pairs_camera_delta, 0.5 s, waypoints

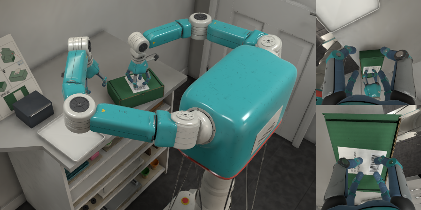R -87 -104 1632, -5 68 73, -26 70 -67, 39, tips 0 -26 124, 26 0 123, 0 27 123, -26 0 123. L -258 -92 1461, 7 52 85, -96 -21 20, 76, tips 0 45 123, 45 0 123, 0 -44 123, -45 0 123. Base. Camera 1164, 3 -71 -70

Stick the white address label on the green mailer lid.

R: position x=+0 y=+7 z=+7 grip=+1 thumb thumb_x=+0 thumb_y=+0 thumb_z=+0 index index_x=+0 index_y=+0 index_z=+0 middle middle_x=+0 middle_y=+0 middle_z=+0 ring ring_x=-1 ring_y=+0 ring_z=+0 | L: position x=+0 y=+0 z=+0 rotation rx=-0.1 ry=+0.0 rz=+0.0 grip=+1 thumb thumb_x=+0 thumb_y=+0 thumb_z=+0 index index_x=+1 index_y=+0 index_z=+0 middle middle_x=+0 middle_y=+0 middle_z=+0 ring ring_x=+0 ring_y=+0 ring_z=+0 | base forward=+0 left=+0 turn_left=+0.0
